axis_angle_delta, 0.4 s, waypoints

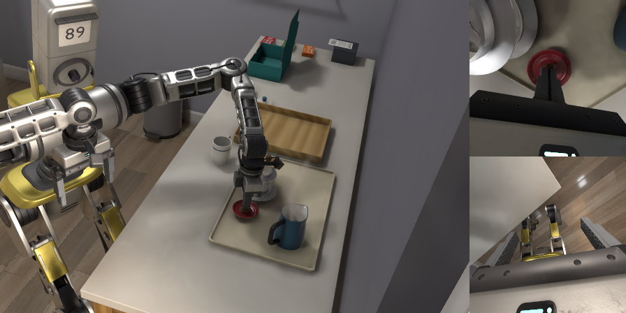R 317 -127 272, 0 0 -100, 0 -100 0, 110. L 433 320 38, 0 0 -100, 79 -61 0, 2. Base. Camera 1074 -564 1005, -50 63 -59, 73 68 10

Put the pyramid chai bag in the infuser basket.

right position: 0.0 0.0 0.0
left position: -0.6 1.9 7.4; rotation: -0.60 0.78 -0.19 0.1; gripper: 0.4
base: 0.0 0.0 0.0
